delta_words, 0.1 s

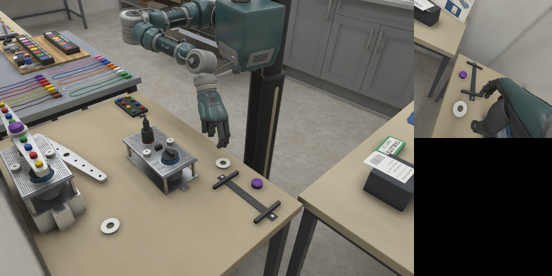R 26 548 729, -2 100 -4, 33 -3 -94, 57, tips 15 10 125, 24 83 126, 7 83 125, -10 40 66, -21 39 59. Base. Camera 1458, -1 60 80, 100 1 0

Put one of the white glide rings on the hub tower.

R right 14 down 33 near 1 tipaway 1 ccw 10 open 1t500499500i500500500m500500500r500500500l500500500 B500500500
